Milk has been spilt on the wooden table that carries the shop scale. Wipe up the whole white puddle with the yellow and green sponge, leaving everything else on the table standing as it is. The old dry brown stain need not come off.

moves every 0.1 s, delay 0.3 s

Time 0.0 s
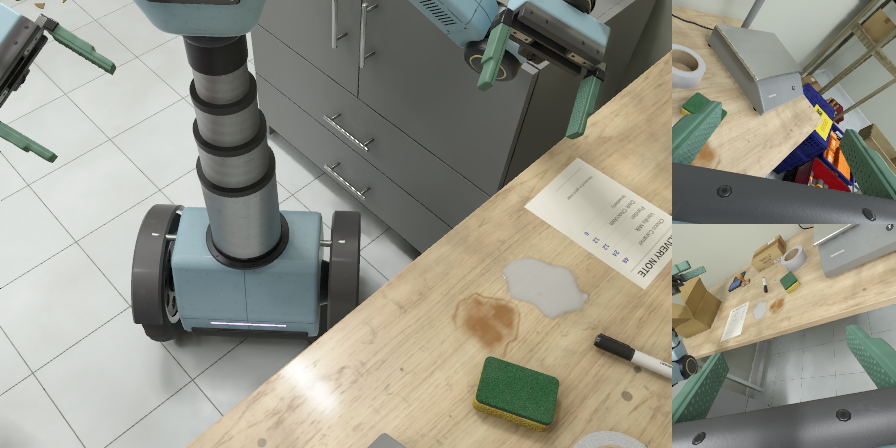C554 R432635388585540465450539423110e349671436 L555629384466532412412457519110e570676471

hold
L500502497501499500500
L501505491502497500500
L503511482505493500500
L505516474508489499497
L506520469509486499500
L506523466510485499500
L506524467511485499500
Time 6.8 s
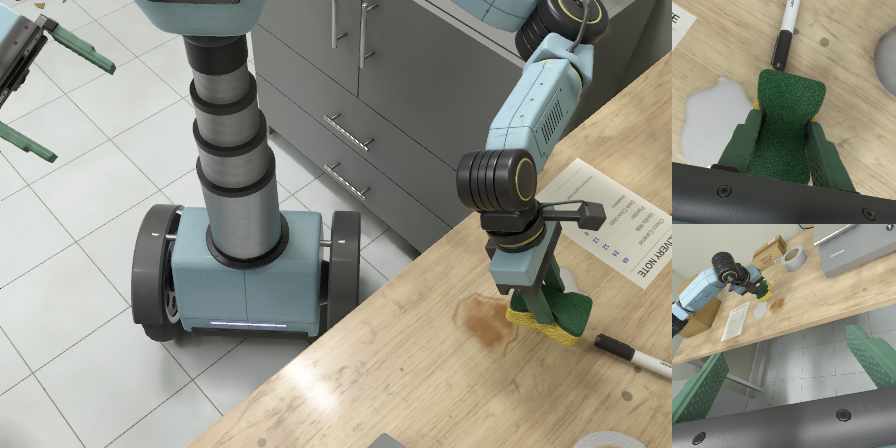C554 R432635388585540465450539423110e349671436 L573690361545586475453499412042e579644438

L506527513500501500500
L503519505500501500500
L500510502
L500505501
hold
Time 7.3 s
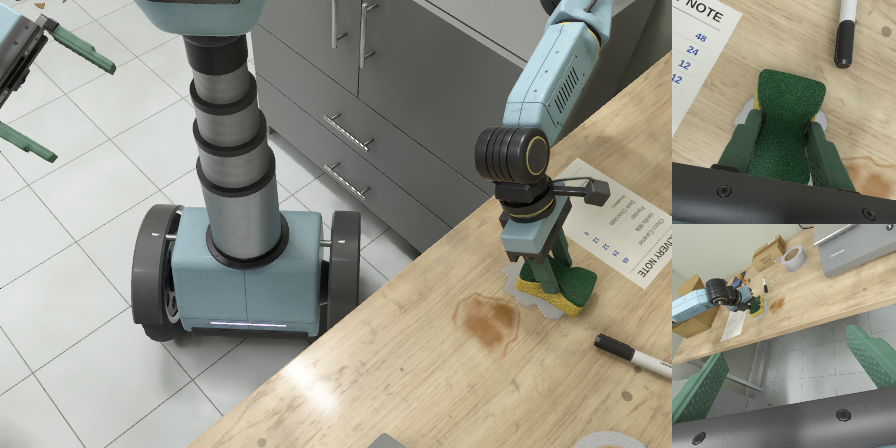C554 R432635388585540465450539423110e349671436 L581701375543586472447500415042e588636455

L500503500
L500503501
L503502506
L504502512
L495502517
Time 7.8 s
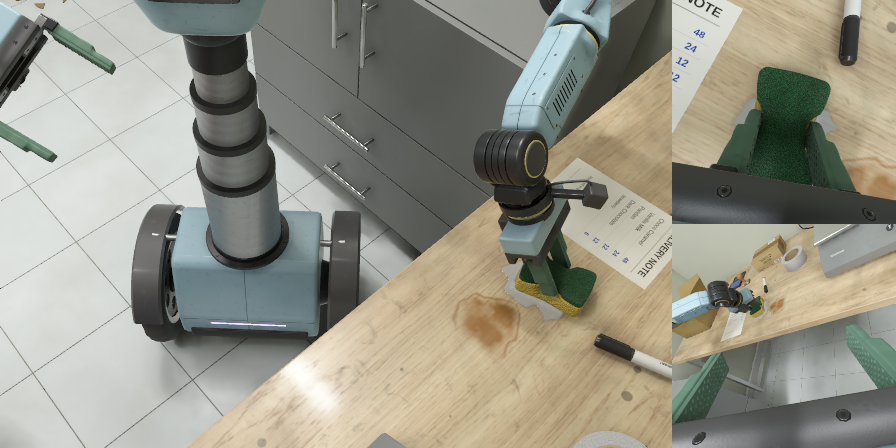C554 R432635388585540465450539423110e349671436 L580702375543586472447500415042e588636455

L484502517
L476502507
L474503495
L479503483
L488502475
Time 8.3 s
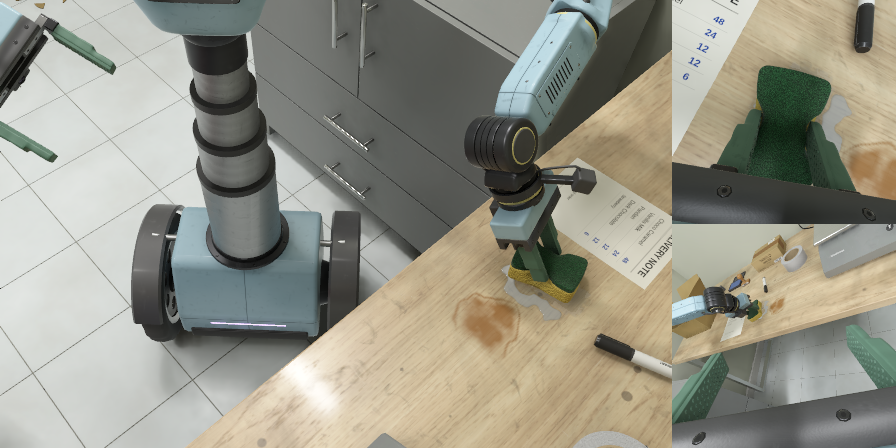C554 R432635388585540465450539423110e349671436 L577702381544586472447500415042e590633458

L500501473
L512501475
L522502483
L528502492
L529502503
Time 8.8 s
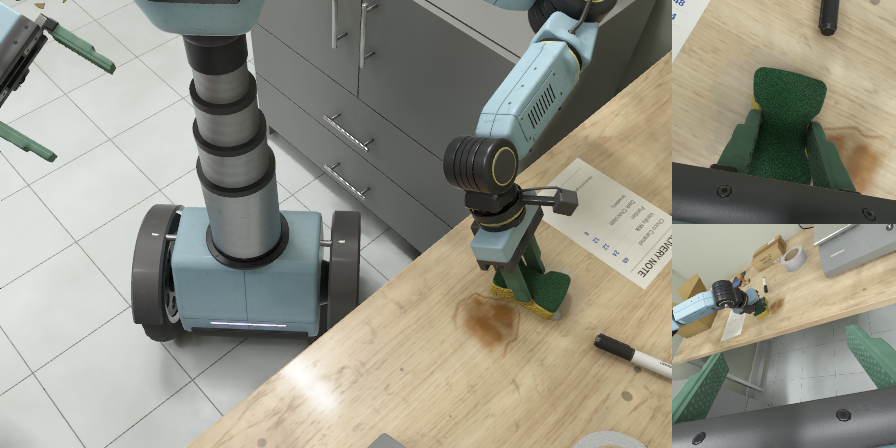C554 R432635388585540465450539423110e349671436 L573702370543586473447500415042e585643449

L527502512
L520501521
L510502527
L497502528
L486502524
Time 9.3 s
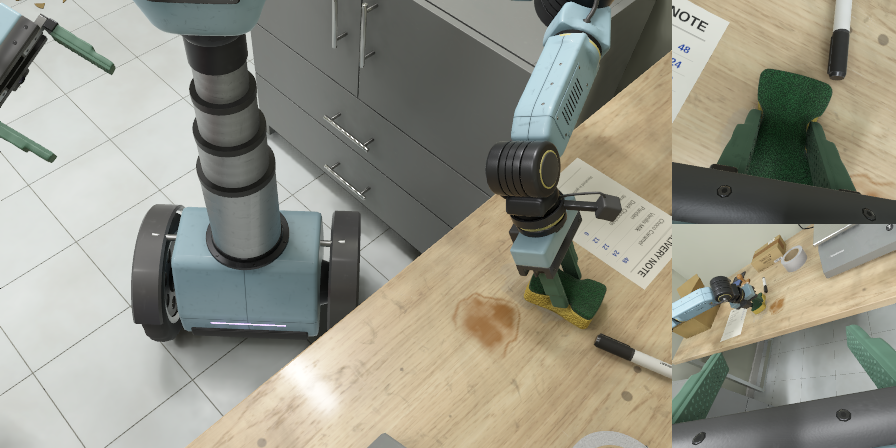C554 R432635388585540465450539423110e349671436 L584702371543586472447499415042e587639453

L477502516
L473503507
L471503496
L473502486
L480500479e491517479
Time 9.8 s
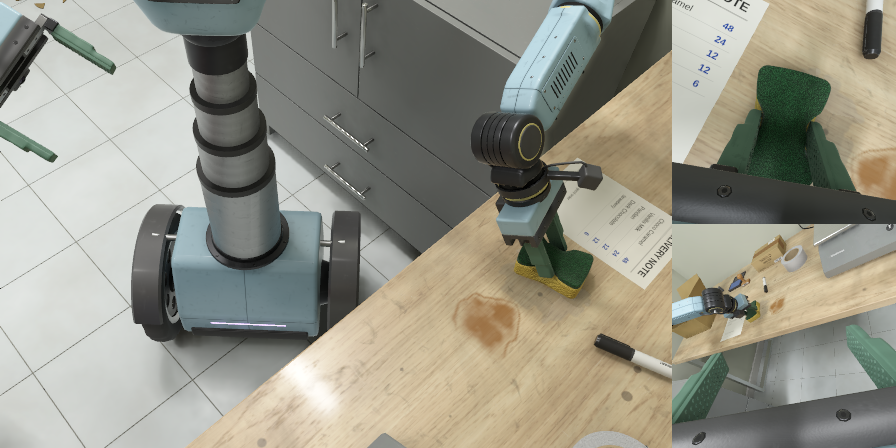C554 R432635388585540465450539423110e349671436 L579702383544586472447500415042e590631460

L488495475e491512479
L493484475e492509482
L495475476500499501500
L495475469500498500500
L495482460500497500500
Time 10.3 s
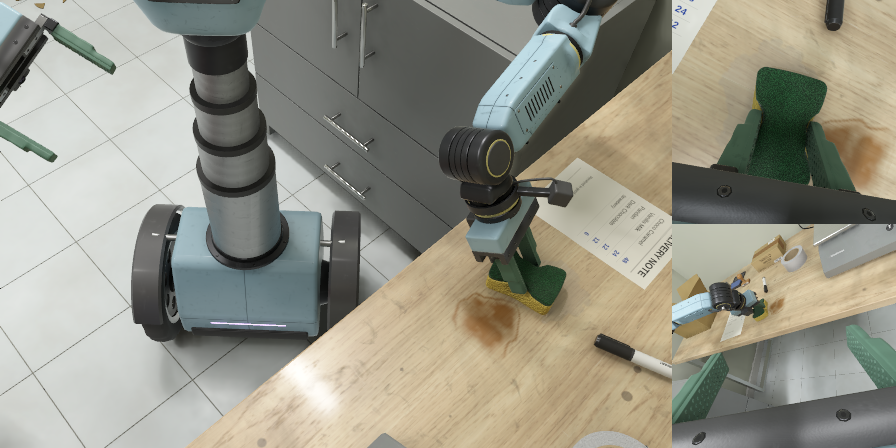C554 R432635388585540465450539423110e349671436 L569700374543586473447500415042e586640451

L495490456500496500500
L495494458500495500500
L496496468
L498498479499498499500
L499499490
